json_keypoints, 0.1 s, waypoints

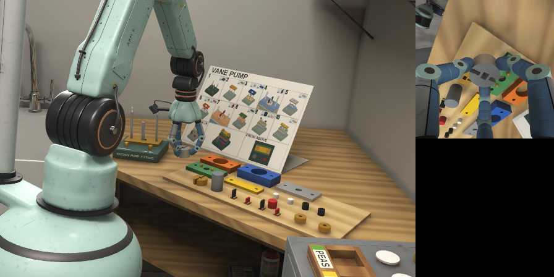R 394 95 92, 2 0 -100, 100 3 2, 34, tips 0 -25 146, 22 12 146, -21 12 146. Base. Camera -626 -762 558, 76 57 -31, 62 -78 7
{"arm": {"points": [392.4, 94.4, 211.6, 367.4, 93.7, 91.2, 421.2, 95.5, 92.0], "thumb": [0.0, -24.7, 145.8], "index": [21.9, 12.3, 146.1], "middle": [-21.5, 12.4, 146.4]}, "base": [0.0, 0.0, 0.000]}

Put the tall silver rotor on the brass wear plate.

{"arm": {"points": [405.5, 132.4, 252.6, 386.9, 130.6, 132.5, 425.8, 134.6, 132.7], "thumb": [0.0, -4.4, 135.8], "index": [-5.1, -2.9, 130.0], "middle": [5.4, -3.1, 130.1]}, "base": [0.3, 0.1, 0.001]}
